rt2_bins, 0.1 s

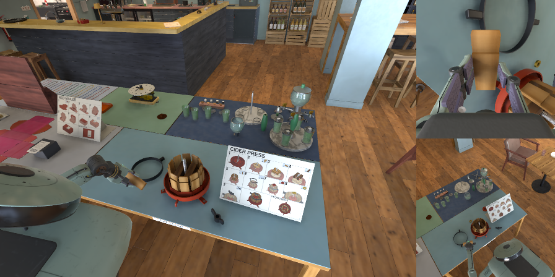R 623 135 102, 48 -18 -86, 75 -42 51, 41. Base. Camera -30 -437 952, 76 19 -62, 21 -98 -4

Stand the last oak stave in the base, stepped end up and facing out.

0 130 125 131 132 118 117 187 128 128 128
